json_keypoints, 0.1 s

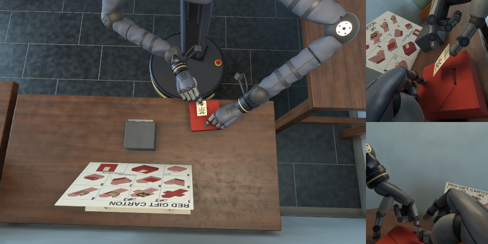R 442 194 98, 46 70 -54, 61 20 77, 8, tips 15 30 125, 16 62 125, 7 43 74, -10 41 66, -21 39 59. L 481 281 39, 18 -16 -97, -71 67 -24, 58, tips 15 3 124, 15 -97 125, 7 -44 74, -10 -40 66, -22 -39 60. Camera 777 234 1075, -23 -8 -97, -33 94 0
{"right": {"points": [387.0, 109.8, 163.8, 433.4, 191.5, 87.8, 450.4, 196.9, 109.1], "thumb": [14.9, 29.9, 124.7], "index": [15.6, 61.9, 125.1], "middle": [6.6, 43.2, 74.1], "ring": [-10.2, 40.7, 65.6], "little": [-21.2, 39.5, 59.3]}, "left": {"points": [459.0, 299.9, 156.0, 453.1, 307.2, 30.1, 508.5, 254.9, 48.9], "thumb": [14.6, 3.3, 124.3], "index": [15.0, -96.6, 125.3], "middle": [6.6, -43.6, 74.4], "ring": [-10.0, -40.2, 65.9], "little": [-21.6, -39.2, 59.7]}}

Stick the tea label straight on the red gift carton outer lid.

{"right": {"points": [387.3, 110.2, 163.7, 433.8, 191.9, 87.8, 450.5, 197.2, 108.7], "index": [16.0, 61.0, 125.1], "middle": [6.5, 42.6, 73.5], "ring": [-10.3, 40.7, 65.5], "little": [-20.8, 39.5, 59.4]}, "left": {"points": [463.1, 299.6, 157.6, 457.0, 305.7, 33.2, 504.9, 259.6, 47.1], "thumb": [14.6, 3.3, 124.4], "index": [18.9, -76.5, 127.2], "middle": [6.6, -43.6, 73.7], "ring": [-10.0, -40.2, 65.7], "little": [-21.5, -39.3, 59.0]}}
